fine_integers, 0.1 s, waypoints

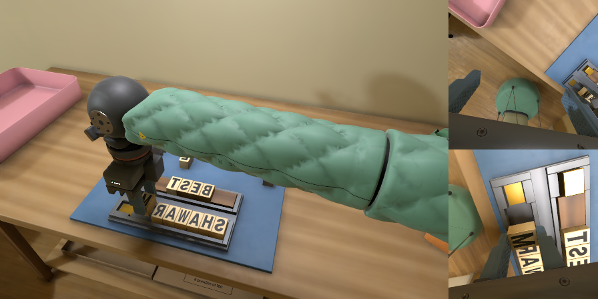R 640 -160 869, 0 0 -100, 91 -41 0, 35. L 754 115 1126, 0 0 -100, 0 -100 0, 110. Camera 271 -253 1305, 74 -12 -66, -15 -99 1
63977,-15983,86945,-26343,-17084,-24,3467,75398,11519,112570,-31405,-1,33,11000

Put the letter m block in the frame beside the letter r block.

63907,-15979,85043,-26346,-17065,-47,2467,75363,11530,112591,-31408,0,14,11000
